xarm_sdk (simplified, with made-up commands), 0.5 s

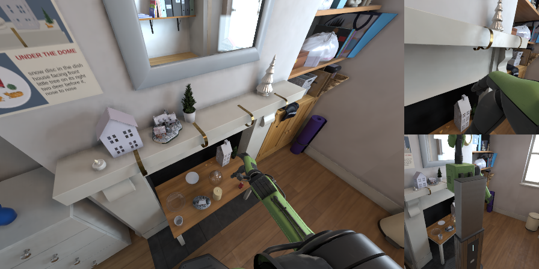R 478 -286 568, 49 28 -82, 75 -61 25, 96, tips 15 -12 123, 23 106 124, 7 107 125, -10 40 66. Base. Head -14 45. Camera 129 -20 1188, 69 -17 -70, -25 -97 0
arm.set_servo_cartesian([477.5, -286.4, 567.8, 163.5, -30.6, 59.5])
arm.set_gripper_position(850)
arm.move_thumb(14.8, -12.3, 123.0)
arm.move_index(23.5, 105.6, 124.3)
arm.move_middle(6.6, 106.6, 124.9)
arm.move_ring(-9.9, 39.9, 66.4)
base.move(0.0, 0.0, 0.0)
head.move(-14.3, 44.7)

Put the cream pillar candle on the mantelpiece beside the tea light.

arm.set_servo_cartesian([476.9, -285.8, 512.8, 163.4, -30.6, 59.5])
arm.move_thumb(14.8, -11.7, 123.4)
arm.move_index(23.5, 105.7, 124.5)
arm.move_ring(-10.0, 39.9, 66.7)
base.move(0.2, 0.0, 0.0)
head.move(-14.2, 44.7)
